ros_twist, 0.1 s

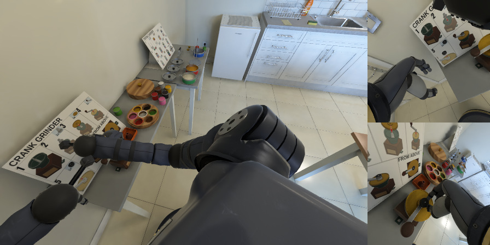R 549 -129 141, 0 0 -100, 61 -80 0, 0, tips 5 37 121, 16 57 124, 6 45 62, -10 43 56, -22 41 51. L 442 84 201, 0 1 -100, -92 -38 -1, 50, tips 15 -14 124, 24 -79 125, 7 -79 125, -10 -40 66, -21 -39 60. Base. Camera 92 -65 730, 37 -50 -78, -80 -59 0

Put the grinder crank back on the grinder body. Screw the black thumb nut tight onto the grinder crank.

right_twist: {linear: {x: 0.000, y: 0.000, z: 0.000}, angular: {x: 0.00, y: 0.00, z: 0.00}}
right_gripper: {position: 0.000}
right_thumb: {thumb_x: -0.010, thumb_y: -0.047, thumb_z: 0.025}
right_index: {index_x: -0.015, index_y: 0.048, index_z: 0.030}
right_middle: {middle_x: 0.000, middle_y: -0.001, middle_z: 0.009}
right_ring: {ring_x: 0.000, ring_y: -0.006, ring_z: 0.012}
right_little: {little_x: 0.000, little_y: 0.000, little_z: 0.000}
left_twist: {linear: {x: 0.000, y: 0.000, z: 0.000}, angular: {x: 0.00, y: 0.00, z: 0.00}}
left_gripper: {position: 0.050}
left_thumb: {thumb_x: 0.000, thumb_y: 0.000, thumb_z: 0.000}
left_index: {index_x: 0.000, index_y: 0.000, index_z: 0.000}
left_middle: {middle_x: 0.000, middle_y: 0.000, middle_z: 0.000}
left_ring: {ring_x: 0.000, ring_y: 0.000, ring_z: 0.000}
left_little: {little_x: 0.000, little_y: 0.000, little_z: 0.000}
cmd_vel: {linear: {x: 0.000, y: 0.000}, angular: {z: 0.00}}
